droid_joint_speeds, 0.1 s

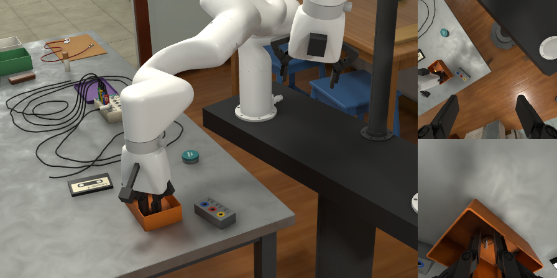R joints 57 56 -47 72 41 69 -23, 637 -17 829, 0 0 -100, 52 -85 0, 22. L joints 49 -34 -21 122 -2 84 -104, 358 187 1119, 0 -20 -98, -71 69 -14, 89. Camera 1278 1103 1699, -51 -71 -49, -79 61 -4

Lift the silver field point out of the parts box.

[0.00, 0.01, -0.02, 0.00, 0.02, 0.01, 0.17, 0.76, 0.00, 0.00, 0.00, 0.00, 0.00, 0.00, 0.00, 0.00]
